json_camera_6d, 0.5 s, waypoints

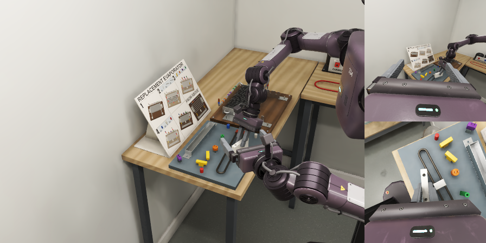R 239 87 1546, -26 92 29, -68 -38 62, 15. L 173 48 1064, -29 -46 84, 96 -19 23, 110. Base. Camera 1045, -5 -83 -56
{"right": {"position": [0.239, 0.087, 1.546], "rotation": [-0.685, 0.036, -0.728, -0.682, -0.383, 0.623], "gripper": 0.015}, "left": {"position": [0.173, 0.048, 1.064], "rotation": [-0.050, -0.866, -0.498, 0.956, -0.186, 0.228], "gripper": 0.110}, "base": [0.000, 0.000, 0.000]}

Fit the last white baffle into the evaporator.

{"right": {"position": [0.235, 0.004, 1.643], "rotation": [-0.916, -0.209, -0.342, -0.183, -0.539, 0.822], "gripper": 0.011}, "left": {"position": [0.173, 0.048, 1.064], "rotation": [-0.049, -0.867, -0.497, 0.956, -0.185, 0.229], "gripper": 0.110}, "base": [0.000, 0.000, 0.000]}
